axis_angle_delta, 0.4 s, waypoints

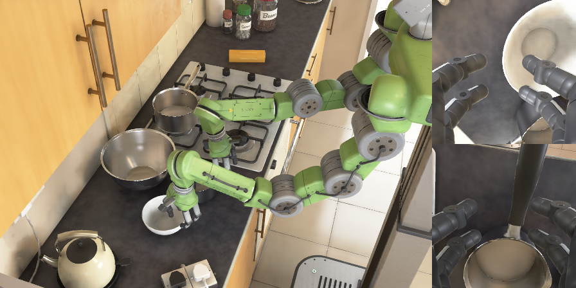R 501 99 118, -25 -4 -97, -17 99 0, 52, tips 18 -34 146, 18 34 146, -18 34 146, -18 -34 146. L 578 332 114, 11 -5 -99, 90 -42 12, 34, tips 18 25 147, 18 -25 147, -18 -25 147, -18 25 147. Camera 166 1191 1316, 24 -69 -69, -94 -33 0

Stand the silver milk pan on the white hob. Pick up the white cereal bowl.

right position: -0.8 0.0 -2.9; rotation: -0.44 0.90 -0.04 0.6; gripper: 4.2; thumb: 0.0 0.5 0.0; index: 0.0 -0.5 0.0; middle: 0.0 -0.5 0.0; ring: 0.0 0.5 0.0
left position: 0.7 -0.2 -3.2; rotation: 0.51 -0.69 -0.51 0.2; gripper: 2.3; thumb: 0.0 -0.6 0.0; index: 0.0 0.5 0.0; middle: 0.0 0.5 0.0; ring: 0.0 -0.5 0.0
